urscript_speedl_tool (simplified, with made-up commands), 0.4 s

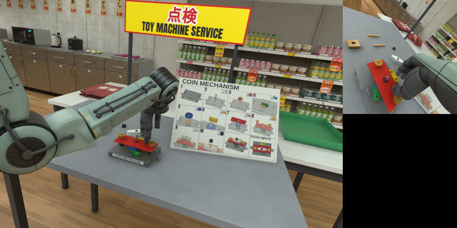R -54 350 671, 0 100 0, -20 0 98, 33, tips 23 34 148, 31 86 150, 9 86 149, -13 48 80. Base. Camera 419, 4 35 93, 99 -10 0

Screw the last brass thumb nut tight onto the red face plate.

speedl(in_tool([-0.024, 0.008, 0.000, 0.00, 0.00, 0.00]), a=5)
rq_move(166)
set_thumb([-0.006, -0.015, 0.001])
set_index([0.000, 0.000, 0.000])
set_middle([0.000, 0.000, 0.000])
set_ring([0.000, 0.000, 0.000])
set_base([0.000, 0.000, 0.000])
